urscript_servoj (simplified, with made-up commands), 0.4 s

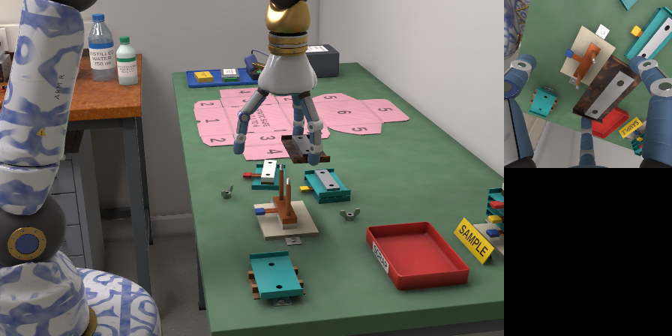R joints -14 11 7 92 -1 78 21, 452 145 989, -1 0 -100, 100 0 -1, 123, tips 0 -77 147, 59 31 149, -57 30 149. Torso joints 392. Base. Camera 253 -830 1362, 13 91 -38, 99 -15 -2
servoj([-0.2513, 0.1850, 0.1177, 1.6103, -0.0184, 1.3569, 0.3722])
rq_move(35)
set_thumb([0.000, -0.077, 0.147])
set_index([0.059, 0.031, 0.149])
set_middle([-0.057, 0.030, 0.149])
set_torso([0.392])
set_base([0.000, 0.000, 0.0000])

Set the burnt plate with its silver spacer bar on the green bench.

servoj([-0.2387, 0.4600, 0.1010, 1.3502, -0.0439, 1.3411, 0.3408])
rq_move(62)
set_index([0.052, 0.030, 0.150])
set_middle([-0.047, 0.028, 0.150])
